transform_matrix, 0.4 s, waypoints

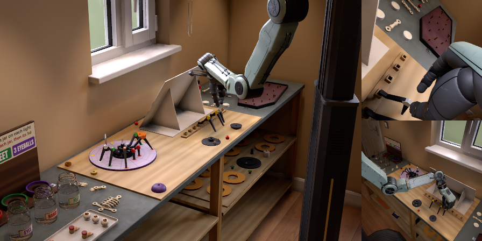R 313 -561 111, -13 6 -99, -43 -91 0, 8, tips 19 37 148, 21 76 150, 8 52 89, -13 48 80. Base. Camera 281 1857 979, 9 -92 -37, -100 -10 1
matrix: 0.896 -0.425 -0.126 0.313 -0.420 -0.905 0.064 -0.561 -0.141 -0.005 -0.990 0.111; gripper: 0.008; thumb: 0.019 0.037 0.148; index: 0.021 0.076 0.150; middle: 0.008 0.052 0.089; ring: -0.013 0.048 0.080
base: 0.000 0.000 0.000

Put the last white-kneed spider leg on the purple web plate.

matrix: 0.894 -0.433 -0.117 0.312 -0.427 -0.901 0.074 -0.560 -0.138 -0.016 -0.990 0.075; thumb: 0.019 0.038 0.148; index: 0.021 0.075 0.150; middle: 0.008 0.052 0.090
